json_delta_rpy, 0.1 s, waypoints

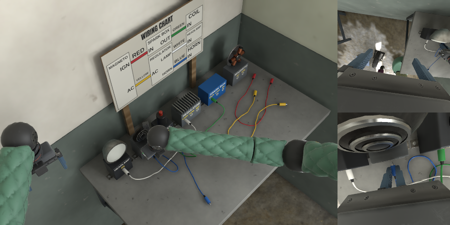R 849 39 51, 34 3 -94, 10 -99 0, 11. L 822 422 352, 0 0 -100, 0 -100 0, 110. Base. Camera 165 376 1288, 52 -33 -79, -60 -80 -6

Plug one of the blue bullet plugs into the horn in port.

{"right": {"position": {"x": 10.1, "y": -0.8, "z": -0.8}, "rotation": {"roll": 0.0, "pitch": 0.0, "yaw": 0.3}, "grip": 0.00}, "left": {"position": {"x": -0.3, "y": -0.7, "z": 0.2}, "rotation": {"roll": 0.1, "pitch": -0.1, "yaw": 0.0}}, "base": {"forward": 0.1, "left": 0.0, "turn_left": 0.0}}
